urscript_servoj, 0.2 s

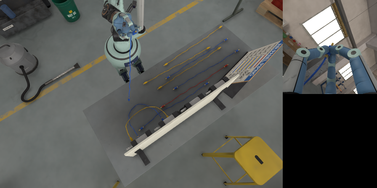R joints 31 -32 115 -46 -36 115, 410 -93 1569, 93 -2 37, -21 -85 48, 5, tips 0 -10 144, 6 3 143, -9 11 146. Torso joints 243. Base. Camera 844 -285 2083, -35 13 -93, 54 84 -8
servoj([0.5430, -0.5671, 2.0079, -0.7980, -0.6336, 2.0125])
rq_move(246)
set_thumb([0.000, -0.010, 0.144])
set_index([0.006, 0.003, 0.143])
set_middle([-0.009, 0.011, 0.146])
set_torso([0.243])
set_base([0.000, 0.000, 0.0000])

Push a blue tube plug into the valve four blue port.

servoj([0.7640, -0.5339, 1.9860, -0.8881, -0.7522, 2.1794])
rq_move(255)
set_thumb([0.000, -0.004, 0.141])
set_index([0.006, 0.002, 0.143])
set_middle([-0.002, 0.003, 0.142])
